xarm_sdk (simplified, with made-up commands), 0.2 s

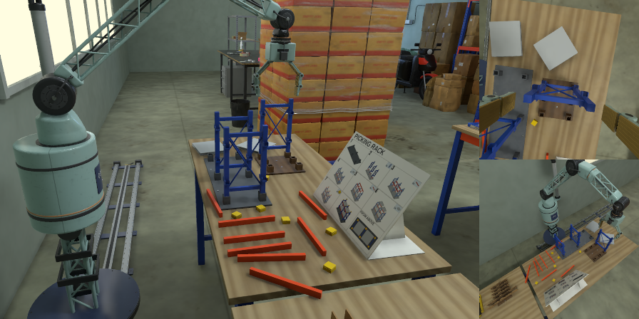R 960 74 323, -1 0 -100, 100 -9 -1, 176. Base. Camera 294 -1469 658, 28 89 -37, 96 -29 1
arm.set_servo_cartesian([959.6, 73.5, 323.4, -179.5, 0.2, 85.1])
arm.set_gripper_position(848)
base.move(0.0, 0.0, 0.0)

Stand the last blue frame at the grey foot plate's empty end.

arm.set_servo_cartesian([959.6, 73.5, 323.0, -179.9, -0.1, 85.1])
base.move(0.0, 0.2, 0.0)
